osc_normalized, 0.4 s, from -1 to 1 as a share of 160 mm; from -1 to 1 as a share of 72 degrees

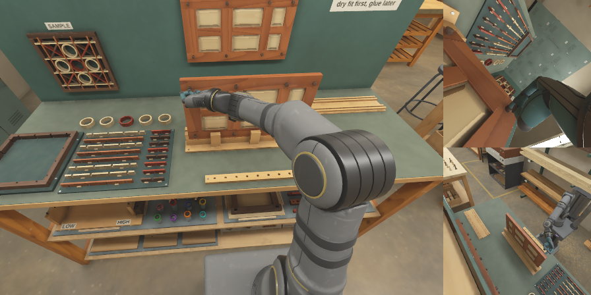R 596 204 1130, 97 20 -10, -22 96 -16, 0, tips 17 37 67, 14 41 105, 5 37 62. Base. Head -5 48. Camera 19 152 1494, 67 -6 -74, -9 -100 0

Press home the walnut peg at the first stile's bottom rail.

[-0.011, -0.001, 0.000, 0.000, 0.000, 0.000, 1.00, 0.000, 0.000, 0.000, 0.003, -0.008, -0.001, 0.000, 0.000, 0.000, 0.000, 0.000, 0.000, 0.000, 0.000]
